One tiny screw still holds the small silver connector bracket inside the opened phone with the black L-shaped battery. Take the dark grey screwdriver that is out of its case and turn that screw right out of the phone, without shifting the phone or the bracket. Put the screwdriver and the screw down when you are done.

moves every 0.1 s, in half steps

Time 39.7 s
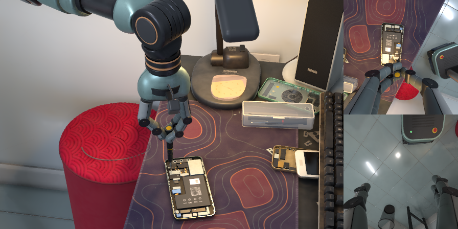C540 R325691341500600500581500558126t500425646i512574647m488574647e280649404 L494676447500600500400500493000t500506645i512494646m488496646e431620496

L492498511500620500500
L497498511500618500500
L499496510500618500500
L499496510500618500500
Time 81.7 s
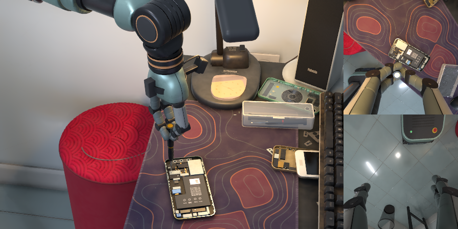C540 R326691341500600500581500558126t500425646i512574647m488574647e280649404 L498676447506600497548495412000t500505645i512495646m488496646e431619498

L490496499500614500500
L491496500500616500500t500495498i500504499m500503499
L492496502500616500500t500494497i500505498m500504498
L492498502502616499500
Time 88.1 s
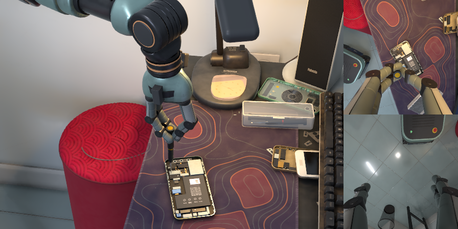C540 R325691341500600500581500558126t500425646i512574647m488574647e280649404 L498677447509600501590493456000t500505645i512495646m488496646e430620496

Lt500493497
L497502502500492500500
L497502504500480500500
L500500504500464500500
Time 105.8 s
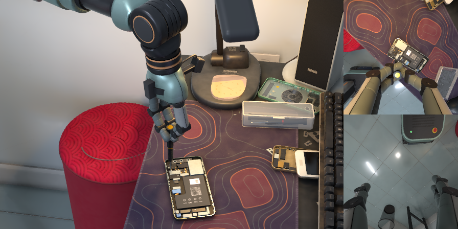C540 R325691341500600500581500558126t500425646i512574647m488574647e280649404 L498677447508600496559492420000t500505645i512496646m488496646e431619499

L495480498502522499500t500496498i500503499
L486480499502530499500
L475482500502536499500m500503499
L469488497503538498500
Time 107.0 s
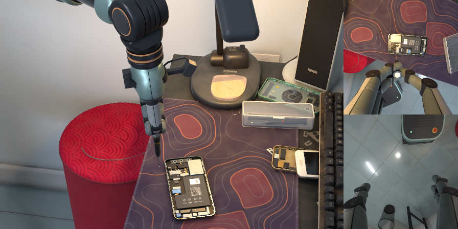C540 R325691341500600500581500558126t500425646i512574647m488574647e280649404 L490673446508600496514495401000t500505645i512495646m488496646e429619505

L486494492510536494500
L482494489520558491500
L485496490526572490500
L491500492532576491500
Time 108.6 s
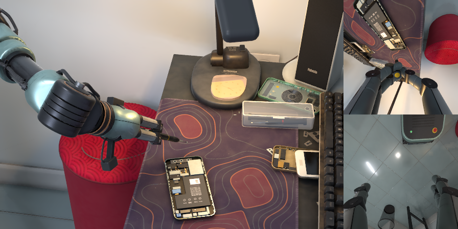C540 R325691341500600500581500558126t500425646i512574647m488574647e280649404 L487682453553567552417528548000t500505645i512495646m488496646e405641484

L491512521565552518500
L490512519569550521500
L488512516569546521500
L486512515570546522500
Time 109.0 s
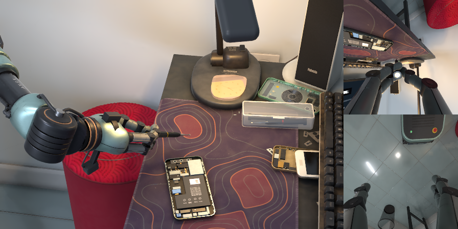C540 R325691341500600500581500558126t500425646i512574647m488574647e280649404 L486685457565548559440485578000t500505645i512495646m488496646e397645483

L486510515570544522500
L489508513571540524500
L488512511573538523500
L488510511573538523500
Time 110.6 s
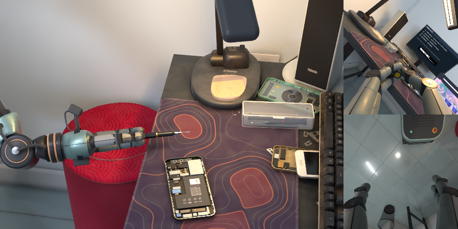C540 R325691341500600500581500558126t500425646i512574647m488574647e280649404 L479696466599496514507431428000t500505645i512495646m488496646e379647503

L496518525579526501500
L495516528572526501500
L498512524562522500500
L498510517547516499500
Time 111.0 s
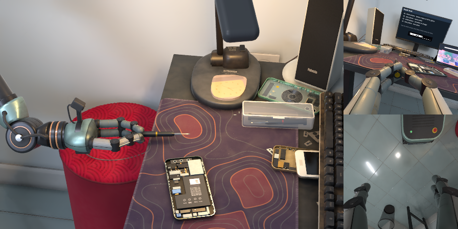C540 R325691341500600500581500558126t500425646i512574647m488574647e280649404 L479700472599496490490484402000t500505645i512495646m488496646e380644512

L498510513533512497500
L498508508516508500500
L498508505
L498506501500500500500
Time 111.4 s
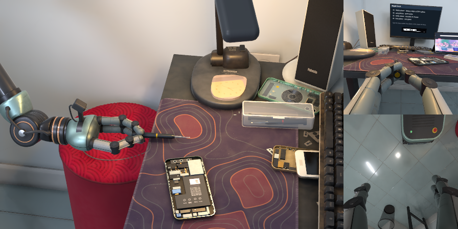C540 R325691341500600500581500558126t500425646i512574647m488574647e280649404 L479703473599498483483500401000t500505645i512495646m488496646e381643514

hold
L498500501
hold
hold
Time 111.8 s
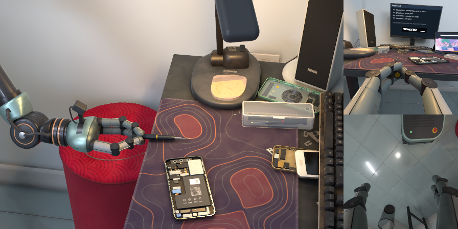C540 R325691341500600500581500558126t500425646i512574647m488574647e280649404 L479704473599498484484500401000t500505645i512495646m488496646e381643513

hold
L498500501
L498502501
L498502501
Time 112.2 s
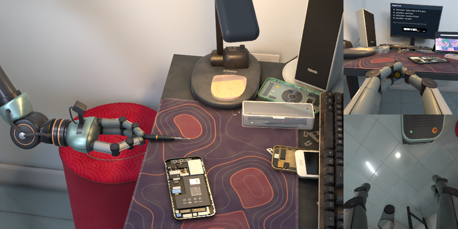C540 R325691341500600500581500558126t500425646i512574647m488574647e280649404 L479704473599498484484500401000t500505645i512495646m488496646e381644513

hold
hold
hold
hold
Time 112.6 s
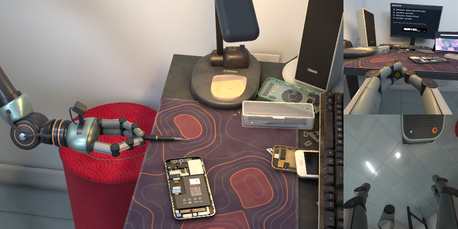C540 R325691341500600500581500558126t500425646i512574647m488574647e280649404 L479704473599498484484500401000t500505645i512495646m488496646e381644512

hold
hold
hold
hold
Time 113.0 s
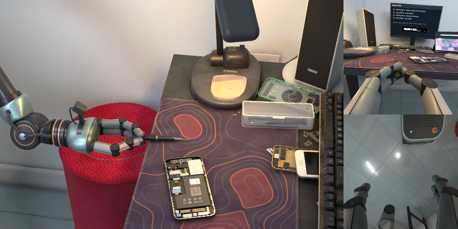C540 R325691341500600500581500558126t500425646i512574647m488574647e280649404 L479704473599498484484500401000t500505645i512495646m488496646e381644512

hold
hold
hold
hold
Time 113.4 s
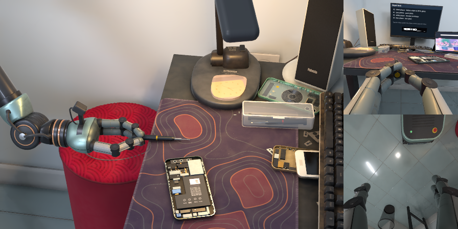C540 R325691341500600500581500558126t500425646i512574647m488574647e280649404 L479704473599498484484500401000t500505645i512495646m488496646e381644512

hold
hold
hold
hold
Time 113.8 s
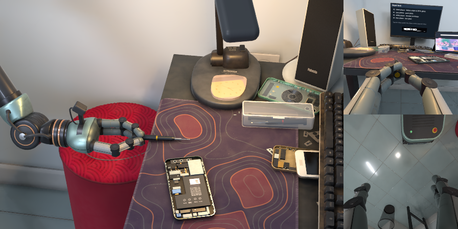C540 R325691341500600500581500558126t500425646i512574647m488574647e280649404 L479704473599498484484500401000t500505645i512495646m488496646e381644512

hold
hold
hold
hold
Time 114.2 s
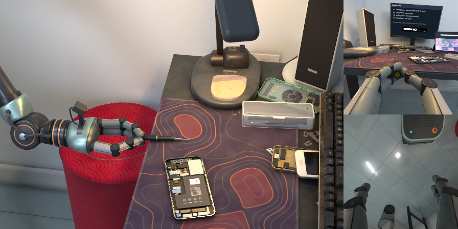C540 R325691341500600500581500558126t500425646i512574647m488574647e280649404 L479704473599498484484500401000t500505645i512495646m488496646e381644512

hold
hold
hold
hold
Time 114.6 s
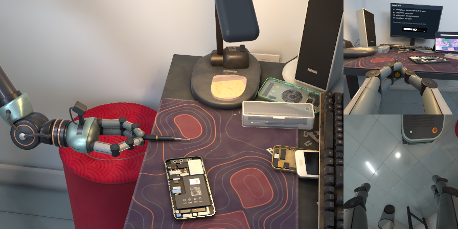C540 R325691341500600500581500558126t500425646i512574647m488574647e280649404 L479704473599498484484500401000t500505645i512495646m488496646e381644512

hold
hold
hold
hold
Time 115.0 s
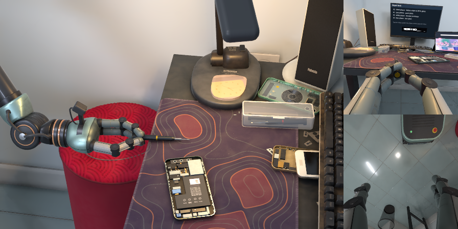C540 R325691341500600500581500558126t500425646i512574647m488574647e280649404 L479704473599498484484500401000t500505645i512495646m488496646e381644512

hold
hold
hold
hold
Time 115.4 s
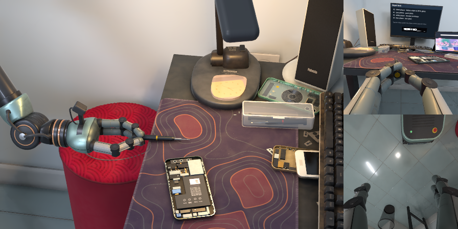C540 R325691341500600500581500558126t500425646i512574647m488574647e280649404 L479704473599498484484500401000t500505645i512495646m488496646e381644512

hold
hold
hold
hold
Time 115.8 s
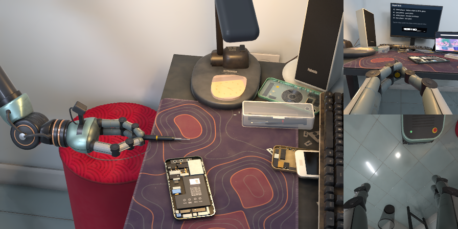C540 R325691341500600500581500558126t500425646i512574647m488574647e280649404 L479704473599498484484500401000t500505645i512495646m488496646e381644512

hold
hold
hold
hold
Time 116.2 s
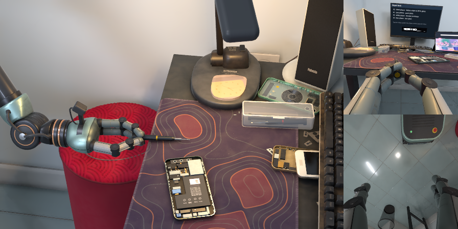C540 R325691341500600500581500558126t500425646i512574647m488574647e280649404 L479704473599498484484500401000t500505645i512495646m488496646e381644512

hold
Lt500503499i500497500m500501500
Lm500501500
Lm500499500
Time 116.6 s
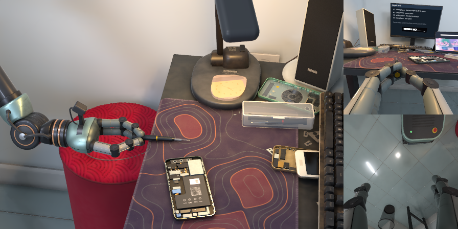C540 R325691341500600500581500558126t500425646i512574647m488574647e280649404 L479704473599498484484500401000t500507645i512494646m488496646e381644512

Lt500503500i500497500m500499500
Lt500504500
Lt500504500i500497500m500501500
Lt500505501
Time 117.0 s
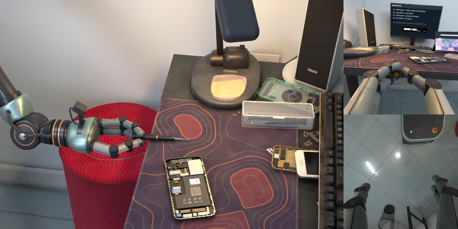C540 R325691341500600500581500558126t500425646i512574647m488574647e280649404 L479704473599498484484500401000t500511644i512492646m488495646e381644512

Lt500506501i500497500
hold
hold
hold
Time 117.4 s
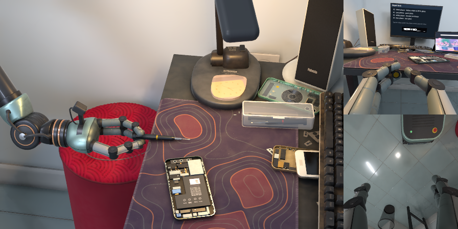C540 R325691341500600500581500558126t500425646i512574647m488574647e280649404 L479704473599498484484500401007t500517645i512491646m488495646e381644512

hold
Lt500504500i500497500
hold
Lt500504500m500501500
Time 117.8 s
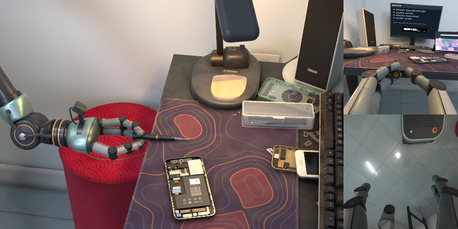C540 R325691341500600500581500558126t500425646i512574647m488574647e280649404 L479704473599498484484500401009t500518645i512491646m488495646e381644512

Lt500505500i500497500
Lt500505500
Li500497500
L498500501i500497500
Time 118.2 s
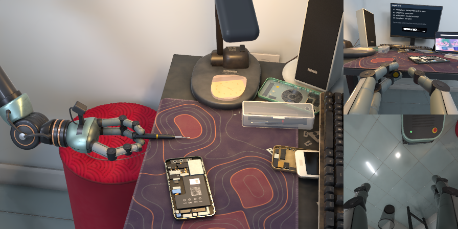C540 R325691341500600500581500558126t500425646i512574647m488574647e280649404 L479704473599497484484500401016t500525645i512487646m488496646e381644512

hold
hold
hold
hold
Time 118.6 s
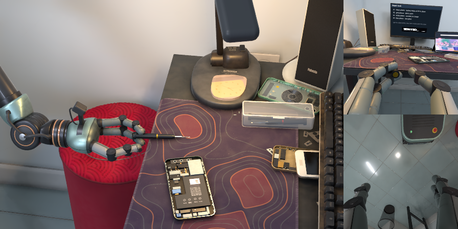C540 R325691341500600500581500558126t500425646i512574647m488574647e280649404 L479705473599497484484500401017t500525645i512485646m488496646e381644512

hold
L498500501
hold
hold
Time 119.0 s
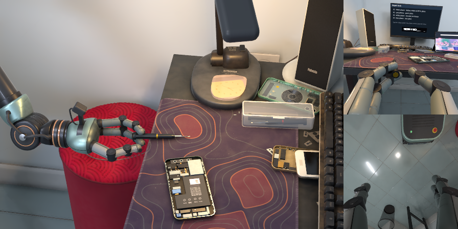C540 R325691341500600500581500558126t500425646i512574647m488574647e280649404 L479705473599497484484500401018t500525645i512485646m488496646e381644512

hold
Li500497499
hold
hold
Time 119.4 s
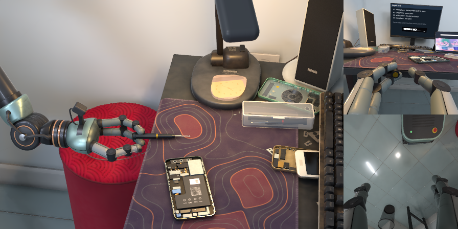C540 R325691341500600500581500558126t500425646i512574647m488574647e280649404 L479705473599497484484500401018t500525645i512484645m488496646e381644512

Li500496500
Li500495501
Li500494502
Li500494501
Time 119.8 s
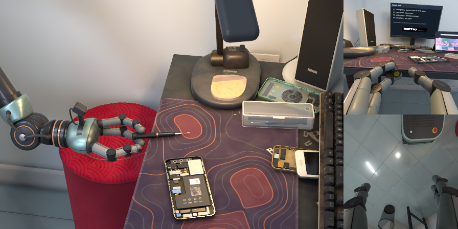C540 R325691341500600500581500558126t500425646i512574647m488574647e280649404 L479705473599498484484500401020t500525645i512480645m488496646e381644512

hold
Li500496500
Li500496500
Li500496500
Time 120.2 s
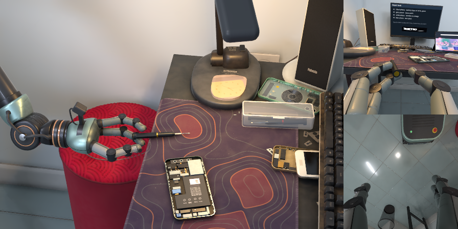C540 R325691341500600500581500558126t500425646i512574647m488574647e280649404 L479705473599498484484500401023t500525645i512474646m488496646e381644512

Li500496500
Li500496500
Li500496500
Li500496500
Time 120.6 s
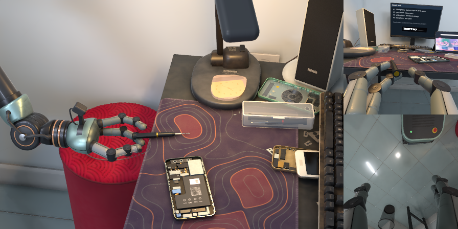C540 R325691341500600500581500558126t500425646i512574647m488574647e280649404 L479705473599498484484500401026t500525645i512469646m488496646e381644512

Li500496500
Li500496500
Li500496500
Li500496500
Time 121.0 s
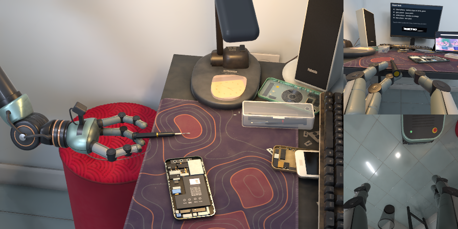C540 R325691341500600500581500558126t500425646i512574647m488574647e280649404 L479705473599498484484500401028t500525645i512465646m488496646e381644512

Li500496500
L498500501i500496500
L498504501i500496499
L496504500
